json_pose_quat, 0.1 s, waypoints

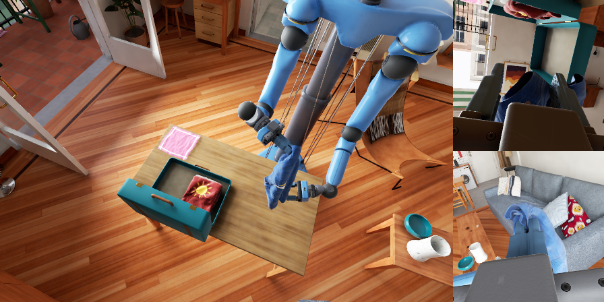R 568 -78 601, 42 90 -7, 91 -42 0, 3. L 534 -10 190, 30 -92 -27, 95 31 0, 58. Base. Camera 1084 -144 1310, -50 -17 -85, -38 92 4
{"right": {"position": [0.568, -0.078, 0.601], "rotation": [0.366, -0.617, -0.392, -0.576], "gripper": 0.003}, "left": {"position": [0.534, -0.010, 0.190], "rotation": [0.488, 0.471, 0.644, -0.354], "gripper": 0.058}, "base": [0.000, 0.000, 0.000]}

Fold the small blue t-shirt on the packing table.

{"right": {"position": [0.569, -0.079, 0.601], "rotation": [0.367, -0.617, -0.393, -0.575], "gripper": 0.000}, "left": {"position": [0.538, -0.018, 0.185], "rotation": [0.488, 0.471, 0.644, -0.353]}, "base": [-0.001, 0.000, 0.000]}
